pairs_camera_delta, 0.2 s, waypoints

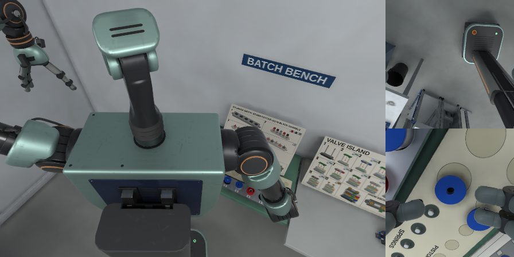R 312 252 1159, -2 66 75, -16 -74 65, 46, tips 0 -32 130, 12 31 131, -12 31 130. L -485 -144 705, -1 67 75, 100 1 0, 126, tips 0 75 145, 12 -74 147, -12 -74 147. Base. Camera 1882, 1 -66 -75

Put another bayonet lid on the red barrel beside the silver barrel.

R: position x=+1 y=+3 z=+6 rotation rx=+0.1 ry=-1.7 rz=-2.0 grip=+1 thumb thumb_x=+0 thumb_y=-1 thumb_z=+0 index index_x=+0 index_y=+0 index_z=+0 middle middle_x=+0 middle_y=+0 middle_z=+0 | L: position x=+0 y=+0 z=+0 rotation rx=+0.1 ry=+0.0 rz=+0.0 | base forward=+0 left=+0 turn_left=+0.0
